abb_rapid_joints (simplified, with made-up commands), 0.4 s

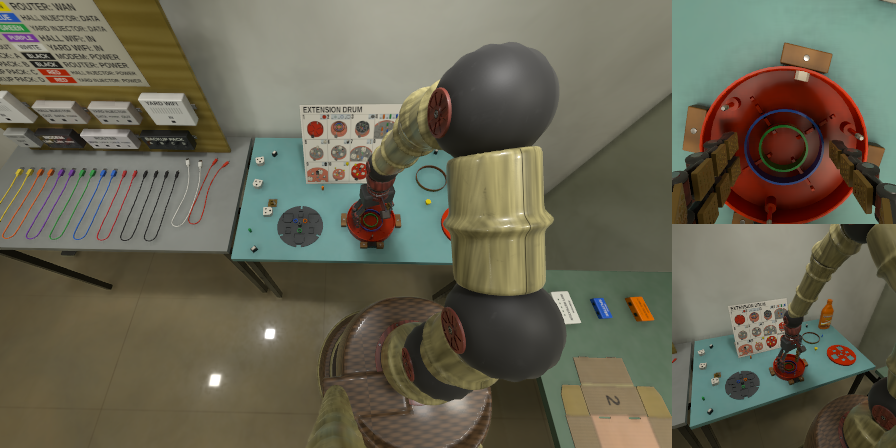R joints -4 8 37 109 -2 25 -4, 474 31 33, 2 -1 -100, 17 -99 1, 91. Torso joints 73. Base. Camera 40 187 856, 45 -4 -89, -8 -100 0
MoveAbsJ [-4.3,8.2,36.6,109.4,-1.6,24.7,-3.8], v10, fine, tool0;
g_MoveTo 91.0;
Set_torso [72.6];
Set_base [0.0,0.0,0.0];

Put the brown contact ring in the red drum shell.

MoveAbsJ [-0.9,6.0,33.2,108.5,-1.2,31.3,-7.7], v150, fine, tool0;
